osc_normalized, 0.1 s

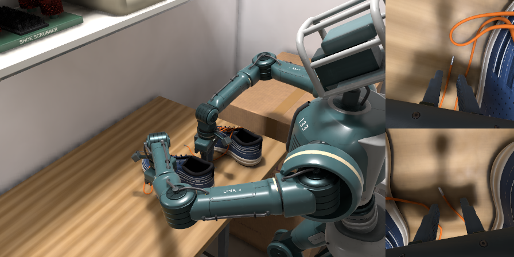R 451 -80 30, 0 -1 -100, 3 100 -1, 36. L 524 125 29, 0 1 -100, -15 -99 -1, 24. Base. Camera 24 884 919, 37 -73 -57, -90 -43 -3

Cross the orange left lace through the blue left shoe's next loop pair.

[0.004, -0.005, -0.019, 0.000, 0.000, 0.042, 0.73, 0.000, 0.000, -0.013, 0.000, 0.000, 0.000, 0.77, 0.000, 0.000, 0.000]
